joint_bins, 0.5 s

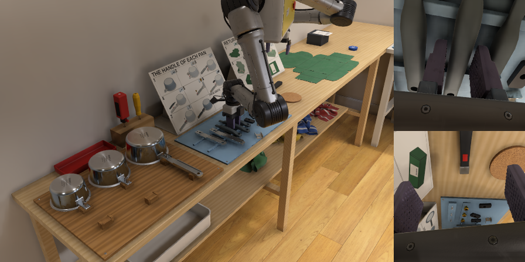R joints -67 18 46 133 57 -84 -105, 29 -464 182, 1 14 -99, -100 6 0, 94. L joints -26 17 -47 117 -8 -87 30, 108 75 19, 0 0 -100, -34 -94 0, 29. Torso joints 591. Base. Camera -321 1497 865, 34 -79 -51, -93 -37 -4

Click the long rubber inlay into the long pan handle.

128 128 128 128 128 128 128 255 128 128 128 127 128 129 128 39 128 128 128 128
